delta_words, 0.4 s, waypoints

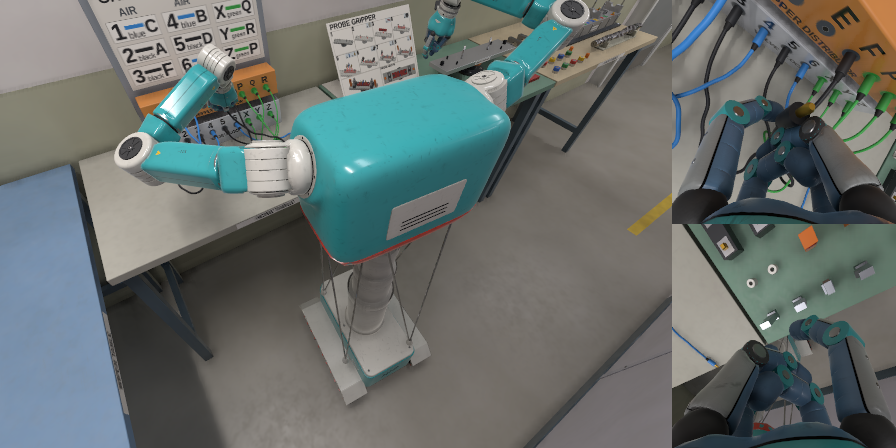R 316 480 1110, -15 98 14, 72 21 -67, 0, tips 0 18 95, 15 0 123, 0 -16 67, -15 0 123. L -339 560 907, -24 84 48, -37 -54 76, 0, tips 0 -18 95, 10 0 121, 0 16 67, -6 0 120. Base. Camera 1597, 1 78 62, 100 -1 0

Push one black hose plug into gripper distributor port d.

R away 1t500506489i500500500m500500509r500500500 L right 73 up 13 away 54 cw 12t500494490i487500492m500501509r513500492 B500500500
